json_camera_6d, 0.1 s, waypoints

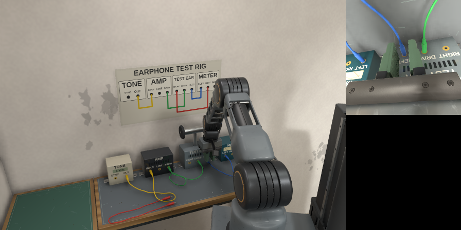R 171 200 1271, 0 89 46, -96 13 -25, 19. Base. Camera 1526, -3 -92 -38
{"arm": {"position": [0.171, 0.200, 1.271], "rotation": [0.279, 0.442, -0.852, -0.960, 0.132, -0.246], "gripper": 0.019}, "base": [0.000, 0.000, 0.000]}

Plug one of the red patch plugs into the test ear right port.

{"arm": {"position": [0.161, 0.189, 1.247], "rotation": [0.220, 0.446, -0.867, -0.976, 0.108, -0.191], "gripper": 0.040}, "base": [0.000, 0.000, 0.000]}
